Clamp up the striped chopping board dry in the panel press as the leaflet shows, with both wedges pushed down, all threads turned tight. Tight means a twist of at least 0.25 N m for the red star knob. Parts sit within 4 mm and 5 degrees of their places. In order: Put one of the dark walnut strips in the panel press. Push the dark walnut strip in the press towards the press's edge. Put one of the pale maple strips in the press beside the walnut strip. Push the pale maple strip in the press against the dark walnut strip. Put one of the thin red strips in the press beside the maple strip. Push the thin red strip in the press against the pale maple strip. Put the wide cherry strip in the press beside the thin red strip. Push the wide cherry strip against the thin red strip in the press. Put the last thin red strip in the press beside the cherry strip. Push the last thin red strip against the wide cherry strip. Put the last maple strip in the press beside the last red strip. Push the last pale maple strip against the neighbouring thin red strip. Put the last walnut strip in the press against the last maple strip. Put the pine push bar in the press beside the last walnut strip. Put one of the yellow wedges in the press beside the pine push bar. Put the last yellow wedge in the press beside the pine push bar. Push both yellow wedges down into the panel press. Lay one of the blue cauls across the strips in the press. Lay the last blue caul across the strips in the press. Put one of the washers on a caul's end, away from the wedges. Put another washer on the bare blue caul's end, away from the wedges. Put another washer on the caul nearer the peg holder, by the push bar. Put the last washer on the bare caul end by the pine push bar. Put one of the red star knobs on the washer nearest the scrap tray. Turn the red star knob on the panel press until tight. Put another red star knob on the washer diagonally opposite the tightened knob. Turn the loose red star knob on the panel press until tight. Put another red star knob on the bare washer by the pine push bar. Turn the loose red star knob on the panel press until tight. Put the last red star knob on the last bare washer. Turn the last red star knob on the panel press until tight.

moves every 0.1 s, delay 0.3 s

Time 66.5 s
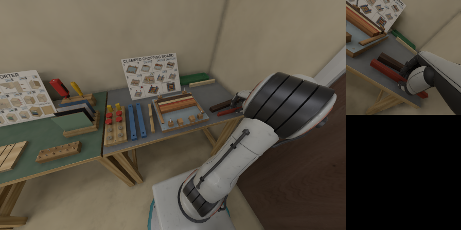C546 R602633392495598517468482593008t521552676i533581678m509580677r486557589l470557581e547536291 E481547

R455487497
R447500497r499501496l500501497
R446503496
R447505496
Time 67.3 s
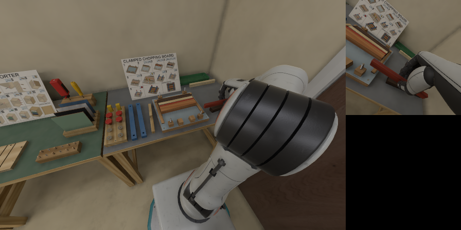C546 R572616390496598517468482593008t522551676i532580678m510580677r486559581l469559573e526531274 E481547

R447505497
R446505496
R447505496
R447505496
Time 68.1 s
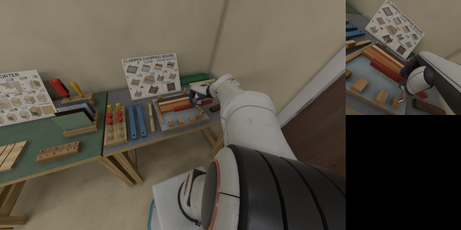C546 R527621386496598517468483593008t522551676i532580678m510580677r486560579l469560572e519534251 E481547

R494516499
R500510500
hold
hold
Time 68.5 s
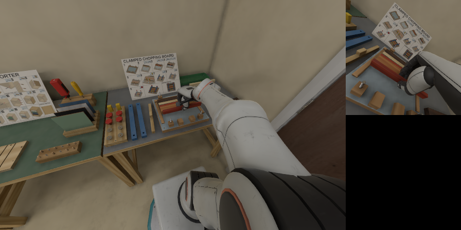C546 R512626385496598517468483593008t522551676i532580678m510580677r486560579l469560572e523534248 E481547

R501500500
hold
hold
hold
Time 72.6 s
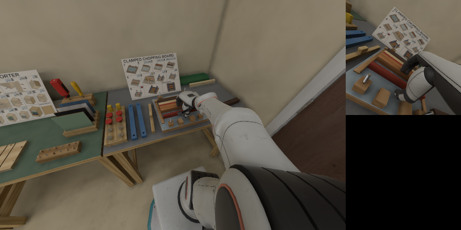C546 R511632385490596527468472590071t521521676i533613678m509613678r486557593l469555584e521534249 E481547

R500501500502500500500
R500501500
R500501500501500500500
R500501501
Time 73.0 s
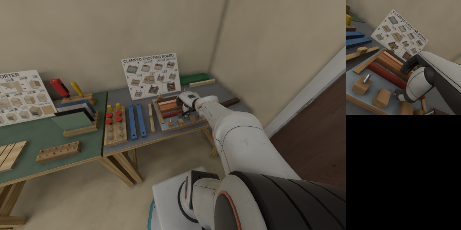C546 R511632385489595530469468590071t521520676i533613678m509612678r486557594l469555584e521535247 E481547

R499501505
R497501511
R495500514
R495499514
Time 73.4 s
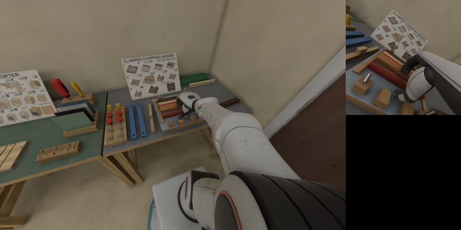C546 R511632385490594531469467589071t521520676i533613678m509612678r486557594l469555584e521535247 E481547

R496499513
R496500513
R495499513
R495499513t500501500
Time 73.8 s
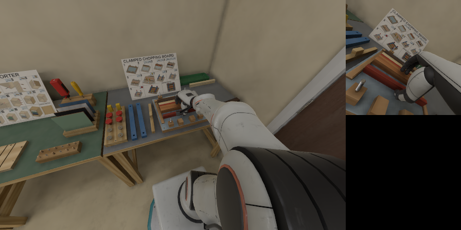C546 R509633391490595531469468589071t521520676i533613678m509612678r486557594l469555584e522533253 E481547

R496499513
R496499511
R498499507
R500499502
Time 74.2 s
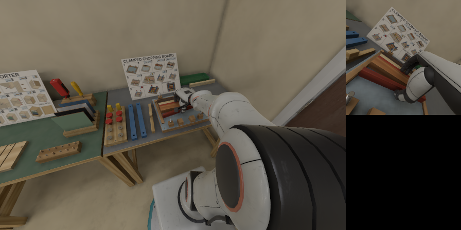C546 R507633397490595531469468589071t521520676i533613678m509612678r486557594l469555584e524532259 E481547

hold
hold
hold
hold
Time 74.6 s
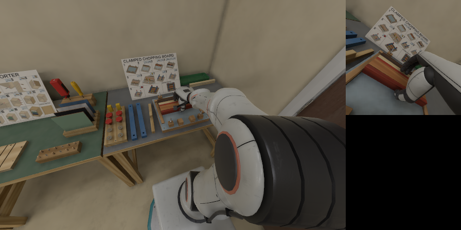C546 R506633399490595531469467589071t521521676i533613678m509612678r486557594l469555584e524531263 E481547

hold
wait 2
R501493497
R502487495
R502480496
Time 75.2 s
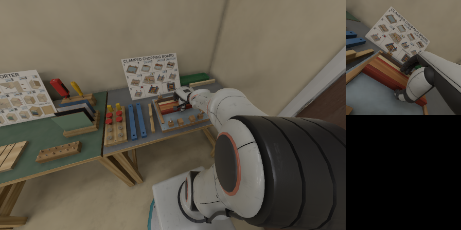C546 R507633399490594531469467589071t521521676i533613678m509612678r486557594l469555584e524531262 E481547

R501478499
R500480500
R500486500
R500493500
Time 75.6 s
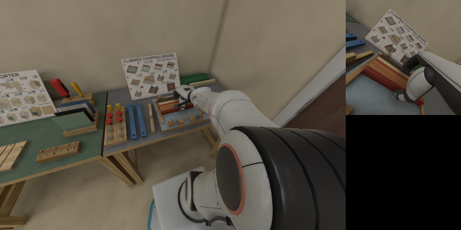C546 R507628398490594532469467589071t521521676i533613678m509612678r486557594l469555584e524532258 E481547

hold
R500500500
hold
B500499500
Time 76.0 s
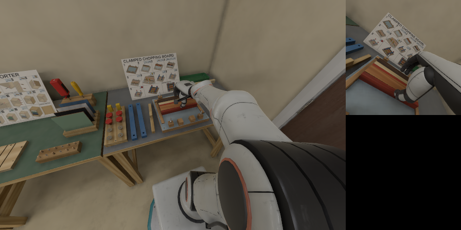C546 R507621398490594531469467589071t521521676i533613678m509612678r486557594l469555584e523533255 E481547

B504493500
B510485500
B513481500
B509486500
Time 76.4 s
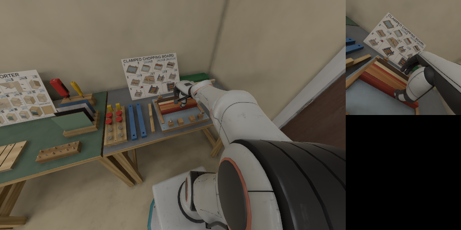C546 R507621398490594531469467589071t521521676i533613678m509612678r486557594l469555584e523533255 E481547

hold
hold
hold
hold
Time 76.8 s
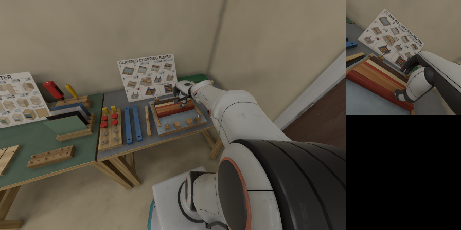C546 R507622398489595531469467589071t521521676i533613678m509612678r486557594l469555584e523533254 E481547

hold
R502489502
R505480507t500503500i500497500m500497500
R515486523t500508500i500492500m500492500
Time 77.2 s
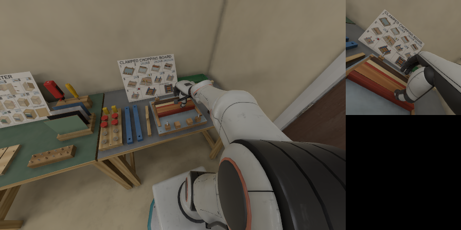C546 R507622398490594531469467589071t521521676i533613678m509612678r486557594l469555584e523533255 E481547

R525500538499500500500t500512500i500488500m500488500
R530507546498500500500t500511500i500488500m500488500
R530507547t500510500i500488500m500488500
R530507547500500499500t500509500i500495500m500495500
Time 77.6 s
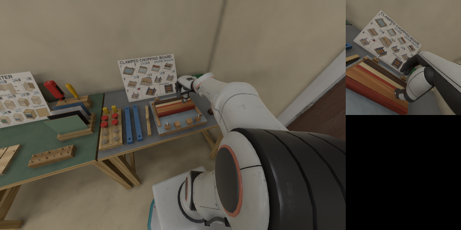C546 R511616405490595531469467589060t521526677i533607678m509607678r486557594l469555584e523532258 E481547

R531507547t500502500i500495500m500495500
R531506547500501499500t500503500i500497500m500497500
R531506547t500502499i500498499m500498499
R530506547t501515496i499493498m500493497r500501497l501501498
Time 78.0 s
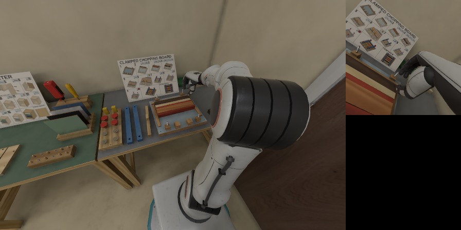C546 R524620425490596528468471590036t521538677i533595678m509595678r486557594l469555584e526532282 E481547

R530506547501500500500t499500500i501500500m500499500r499500500l501500500
R530505546t500508498i500496499m500496499r500500499l501500499
R530505547501501499500t499494502i501503501m500503502r500500502l500500501
R530505547501501499500t501503500i499499500m500499500r500501500
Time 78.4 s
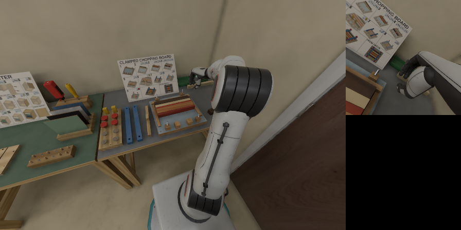C546 R537623446490596526468472591022t522546675i533589677m509589676r486557592l470556583e533537303 E481547

R528506546501501499500t500495502i500503501m500503501r500500501l500500501
R527505543501501499500
R525504539
R518507528
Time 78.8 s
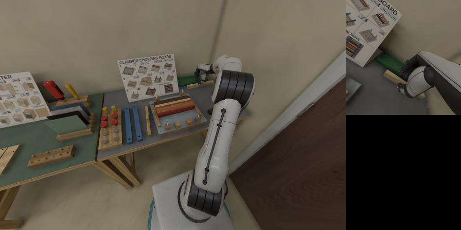C546 R550626466491597524468474591024t522545676i533590677m509590677r486558593l470556584e540549323 E481547

R509511515502500500500
R503507506
hold
R499498500
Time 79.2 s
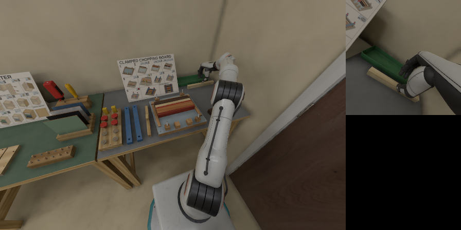C546 R559629479491597523468476592029t521542677i534592678m509592678r486557594l470555585e547566338 E481547

hold
hold
hold
hold
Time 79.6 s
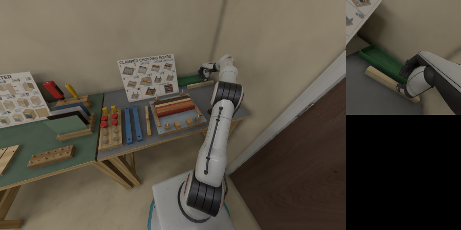C546 R560631481491597524468474591029t521542677i534592678m509592678r486557594l470555585e548568340 E481547

R499498498
hold
hold
hold
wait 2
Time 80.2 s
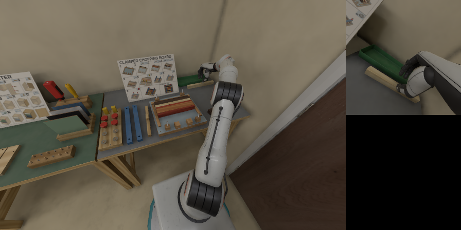C546 R559631481491597525468474591029t521542677i534592678m509592678r486557594l470555585e548568339 E481547

hold
R500506498
R500514498
R499518499
R499517499
R499514499
R500510499t500504500i500498500m500498500
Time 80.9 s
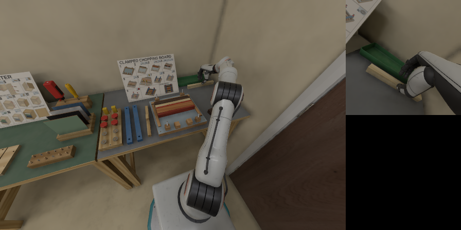C546 R559634481491597524468474591029t521542677i534592678m509592678r486557594l470555585e548568340 E481547

R500506499t500506500i500493500m500492500
R500503498i500490500m500491500
Rt500505500i500496500m500499500
Rt500507498m500498498
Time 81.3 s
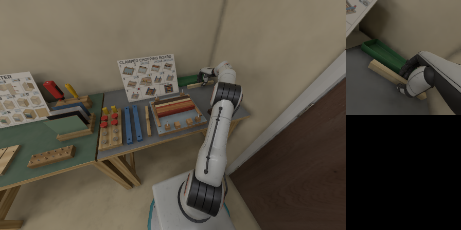C546 R559641481491597525468474591026t521543677i534591678m509590678r486557594l470555585e548569340 E481547

R499500499t502523492i498492496m500491495r500500497l500501497
Rt504535486i497484494m499483493r500500496l501500496
R499498499t504538484i497481493m499481492r500500496l501501496
R499491499i497481493m499481492r500500496l501501496
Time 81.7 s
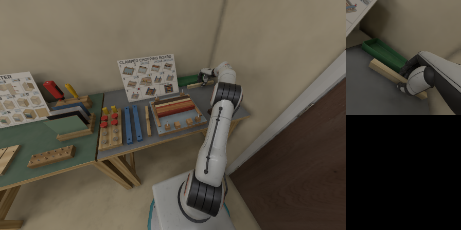C546 R560642481491597525468474591019t521547677i534587678m509587678r486557594l470555585e548569340 E481547

R500482499r500500496
R500478499r500501496l501501497
R500482499r500501496l500501497
R499489499
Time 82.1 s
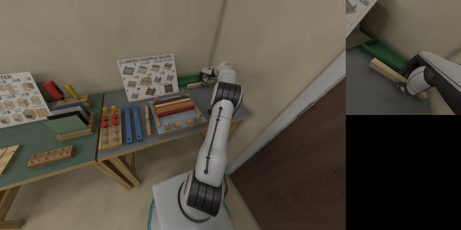C546 R559640481491597525468474591016t522549676i534586677m509586677r486557588l470557579e548569340 E481547

Rr499501496l500501497
hold
Rr499501497l500501497
B499500500
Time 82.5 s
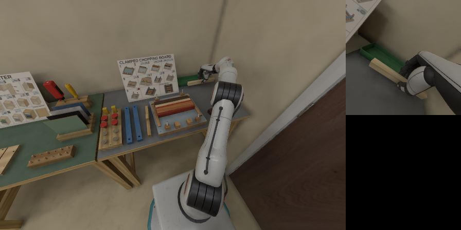C546 R559634481491597525468474591016t522549676i534586677m510586677r486558584l470558576e548568340 E481547

Rr500502498 B491504500
B477509500
B464515500
B458517500
